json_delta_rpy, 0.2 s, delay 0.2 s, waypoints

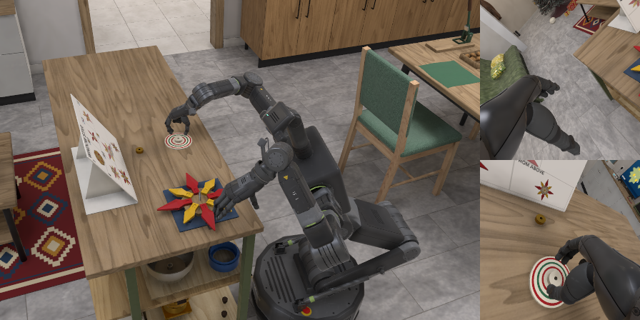R 551 -387 857, 0 1 -100, 92 -38 0, 47, tips 15 16 124, 23 78 125, 6 78 126, -10 40 66, -22 39 59. L 459 326 1083, 0 0 -100, -100 0 0, 96, tips 15 12 123, 21 -106 124, 4 -106 125, -13 -107 122, -28 -104 102. Base. Camera 719 1315 2103, -20 -75 -63, -98 21 5

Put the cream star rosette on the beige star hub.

{"right": {"position": {"x": -0.9, "y": -30.5, "z": -21.2}, "rotation": {"roll": -0.4, "pitch": 0.2, "yaw": -6.1}, "grip": 0.48, "thumb": {"thumb_x": 0.1, "thumb_y": -0.4, "thumb_z": 0.3}, "index": {"index_x": 0.0, "index_y": -0.1, "index_z": -0.1}, "middle": {"middle_x": 0.2, "middle_y": 0.7, "middle_z": -0.9}, "ring": {"ring_x": -0.3, "ring_y": 0.1, "ring_z": -1.1}, "little": {"little_x": 0.3, "little_y": -0.1, "little_z": -0.1}}, "left": {"position": {"x": 0.1, "y": 0.1, "z": 0.0}, "rotation": {"roll": 0.0, "pitch": -0.1, "yaw": 0.0}, "thumb": {"thumb_x": 0.0, "thumb_y": -0.1, "thumb_z": 0.0}, "index": {"index_x": 0.0, "index_y": 0.1, "index_z": 0.0}, "middle": {"middle_x": 0.0, "middle_y": 0.1, "middle_z": 0.0}}, "base": {"forward": 0.3, "left": 0.3, "turn_left": 0.0}}
